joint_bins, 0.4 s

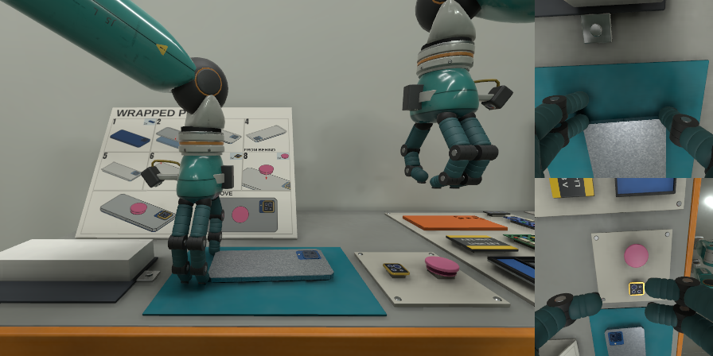R joints 96 64 -62 93 94 -98 -130, 526 -227 124, -1 0 -100, -100 0 1, 34, tips 0 -26 129, 12 25 130, -12 25 130. L joints 121 43 -112 86 -66 62 52, 527 88 20, -2 0 -100, 99 -10 -2, 64, tips 0 41 145, 12 -40 147, -12 -40 146. Torso joints 443. Base. Head 0 8. Camera 197 0 182, 99 0 -14, 0 -100 0

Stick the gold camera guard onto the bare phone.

114 114 121 144 112 145 151 68 128 128 128 128 128 128 128 128 128 143 143 127 136 138 138 125 128 128 128 128 128 128 128 128 128 128 128 128 128 128 128 128
